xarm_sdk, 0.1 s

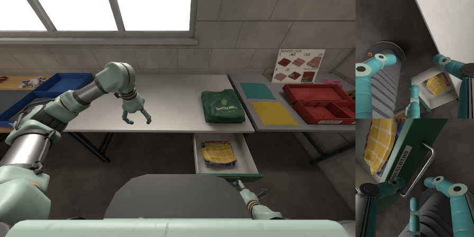R 228 -305 792, 54 -1 -84, -84 0 -54, 40, tips 0 -28 147, 24 14 147, -24 14 147. L 488 182 1070, 9 -3 -100, 100 0 9, 73, tips 0 45 147, 39 -22 147, -39 -22 147. Base. Head 0 49. Camera 102 -1 1508, 66 0 -75, 0 -100 0
right.set_servo_cartesian([227.9, -304.8, 792.1, -147.1, -0.4, -90.3])
right.set_gripper_position(239)
right.move_thumb(0.0, -28.0, 146.6)
right.move_index(23.9, 14.1, 146.7)
right.move_middle(-24.4, 14.0, 146.5)
left.set_servo_cartesian([488.4, 182.4, 1070.1, 174.9, 1.8, 89.6])
left.set_gripper_position(439)
left.move_thumb(0.0, 44.8, 146.6)
left.move_index(38.6, -22.2, 146.6)
left.move_middle(-38.8, -22.4, 146.6)
base.move(0.0, 0.0, 0.0)
head.move(0.0, 48.6)

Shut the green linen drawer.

right.set_servo_cartesian([226.0, -304.7, 763.9, -144.4, -0.3, -89.8])
right.set_gripper_position(241)
right.move_thumb(0.0, -28.1, 146.6)
right.move_index(24.0, 14.4, 146.3)
right.move_middle(-24.6, 14.0, 146.1)
left.set_servo_cartesian([488.4, 182.3, 1070.2, 174.9, 1.7, 89.6])
left.set_gripper_position(441)
left.move_thumb(0.0, 45.5, 146.6)
left.move_index(38.7, -22.2, 146.5)
left.move_middle(-39.1, -22.5, 146.6)
